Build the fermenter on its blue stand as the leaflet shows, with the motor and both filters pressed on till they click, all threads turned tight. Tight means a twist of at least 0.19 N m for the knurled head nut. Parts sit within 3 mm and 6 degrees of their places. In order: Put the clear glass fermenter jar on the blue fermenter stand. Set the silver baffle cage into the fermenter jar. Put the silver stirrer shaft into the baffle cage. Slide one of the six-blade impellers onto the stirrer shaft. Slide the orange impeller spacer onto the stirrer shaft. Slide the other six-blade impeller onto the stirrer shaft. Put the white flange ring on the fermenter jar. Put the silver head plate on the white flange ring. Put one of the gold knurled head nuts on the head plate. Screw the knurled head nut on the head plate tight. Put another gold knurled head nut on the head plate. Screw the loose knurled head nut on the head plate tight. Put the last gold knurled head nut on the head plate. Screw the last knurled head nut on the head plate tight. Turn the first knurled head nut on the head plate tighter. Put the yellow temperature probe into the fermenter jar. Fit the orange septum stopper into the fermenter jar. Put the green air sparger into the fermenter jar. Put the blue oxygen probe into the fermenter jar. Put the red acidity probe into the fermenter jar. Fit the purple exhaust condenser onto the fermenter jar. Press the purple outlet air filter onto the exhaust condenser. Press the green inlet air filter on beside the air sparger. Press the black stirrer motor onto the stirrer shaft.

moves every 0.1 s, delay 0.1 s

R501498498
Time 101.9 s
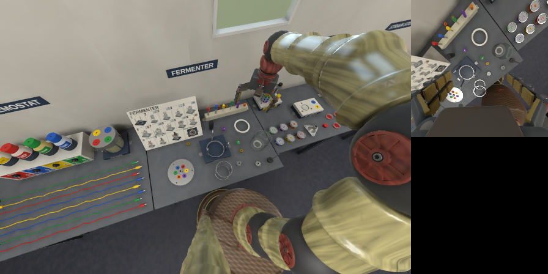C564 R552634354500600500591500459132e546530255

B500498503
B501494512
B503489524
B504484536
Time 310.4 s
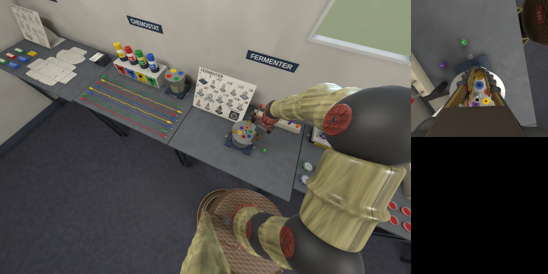C564 R572691339500600500417500444024e556543272

R501500498500550499500
R501500498500511499500
R501500498501469499500
R501500498500447500500
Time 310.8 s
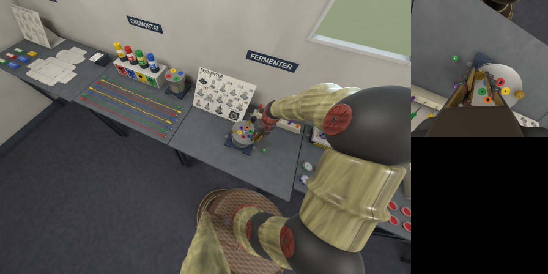C564 R572691339500600499402500480029e555544272

R500498498500443500500
R500498499500443500500
R500498498500444500500
R501499498500444500500
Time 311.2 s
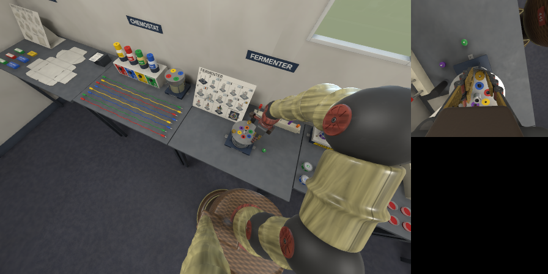C564 R571691339501600500440500420032e555544271

R501499499500443500500
R501498499500443501500
R501498499500443501500
R501499499500443500500
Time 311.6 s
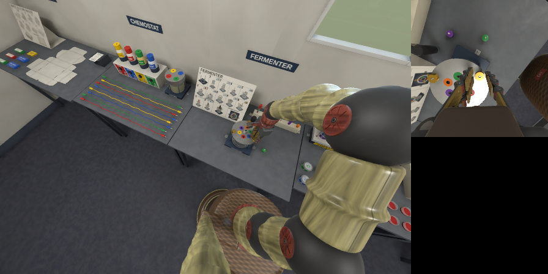C564 R572691339500600500529500404032e555543271

R500499499500444500500
R500498499500444500500
R500498499500443500500
R501498498500443500500
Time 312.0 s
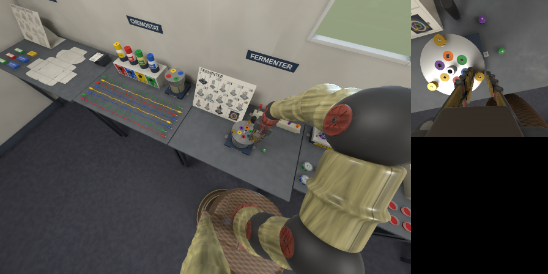C564 R572691339500600501591500458032e555543271

R501499498500443500500
R501499499500443500500
R500499499499444500500
R500498499499444500500
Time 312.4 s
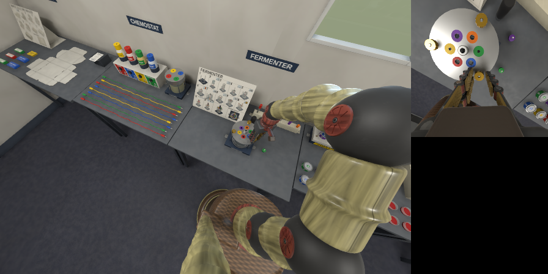C564 R572691339500600501596500529032e555543271

R500498499500443500500
R500498498500443501500
R500498498500443501500
R501499499500444500500
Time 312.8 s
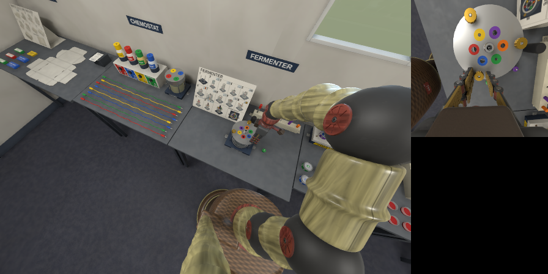C564 R571691339500600500543500590032e555543271

R501499499500444500500
R500499499500443500500
R500498499500443500488
R501498498500443500500
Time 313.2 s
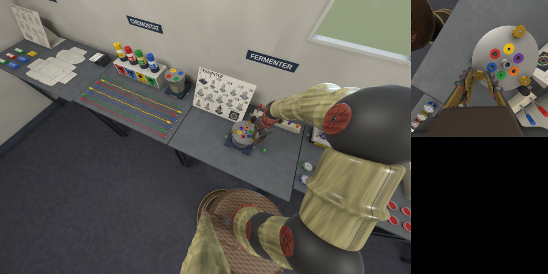C564 R571691339500600500462501592032e555544272

R501498498500447501500
R501498498500467501500
R500499499500488500500
R500499499
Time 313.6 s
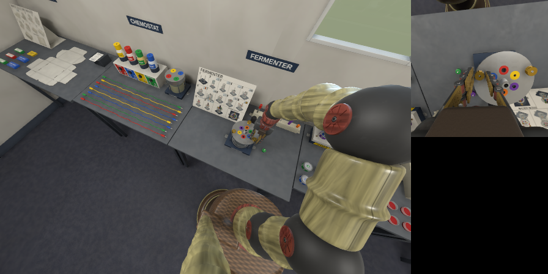C564 R572691339500600500411500546032e555543272

hold
hold
hold
hold
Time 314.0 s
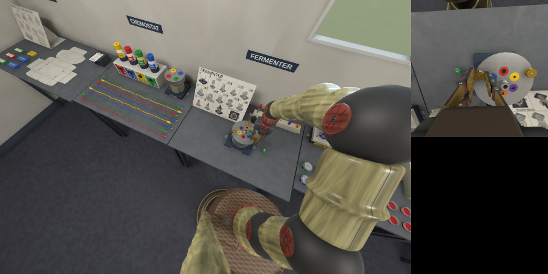C564 R571691339501600499410501544025e555544272

hold
R501498499500500500495
R501498499500512500500
R501498499501534500500
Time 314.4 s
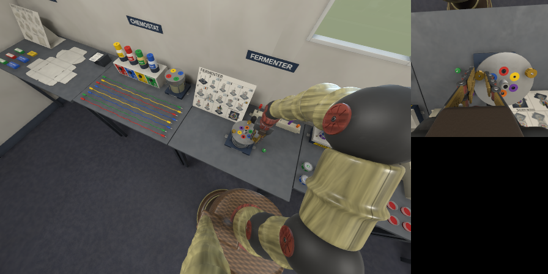C564 R572691339500600499411501546024e555544272

R501498499501550500500
R500498499500556500500
R500498499500557500500
R500498499501557500500
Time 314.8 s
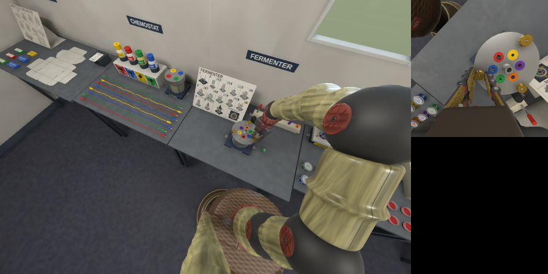C564 R572691339500600499464501593024e555544272

R500498499501557500500
R500498499500556500500
R500498499500556500500
R500498499500557500500
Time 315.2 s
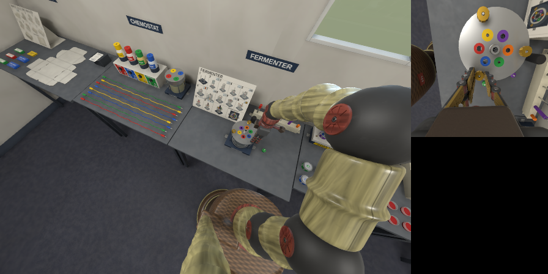C564 R571692339500600500544500590024e555544272

R500498500501557500500
R500498500501557500500
R500498500501557500500
R500498500501556500500
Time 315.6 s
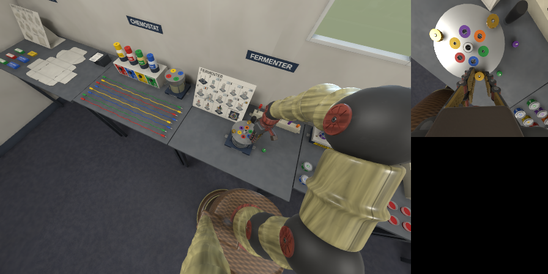C564 R571692339500600500599500516024e555544272

R501498500501556500500
R501498500501557500500
R501498500501557499500
R501498500501557499500
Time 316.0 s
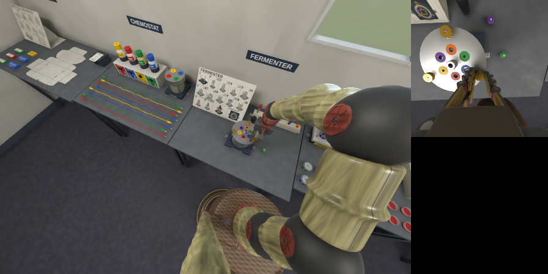C564 R572692338500600500585500447024e556544272

R501498500501557500500
R501498500501556500500
R501498500501556499500
R501498500501557499500
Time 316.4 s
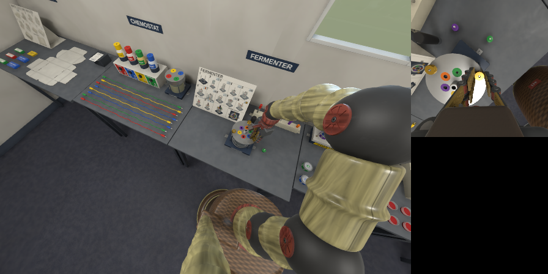C564 R571692338500600500518500402024e556544272

R501498500501557500500
R501498500501556500500
R501498500501556499500
R501498499501557499500
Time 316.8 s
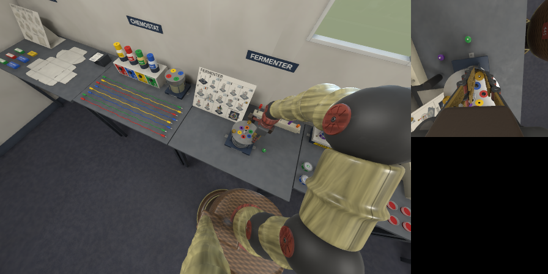C564 R571692339500600500439500421024e556544272

R501498499501557499510
R501498499501557499508
R501498499500532499500
R501498499500487499500
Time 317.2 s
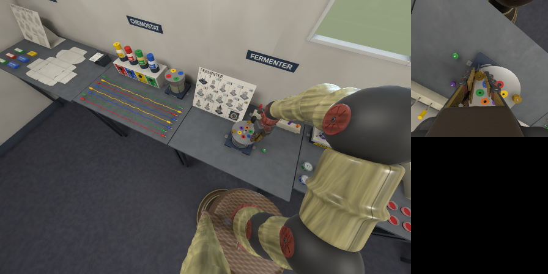C564 R571692339500600500401500489025e556544272

R501498499500455500500
R500498498500444500500
R501498498500443500500
R500499498500443500500
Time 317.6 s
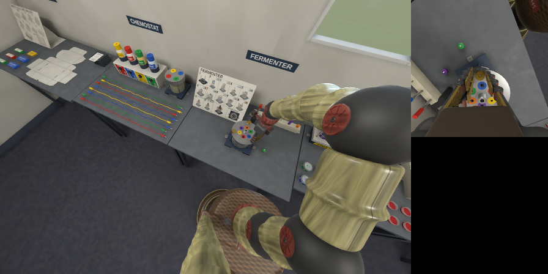C564 R571691339501600500426501433032e555544272

R501499498500443501500
R501499499500443501500
R501498499500444500500
R500498499500444500500
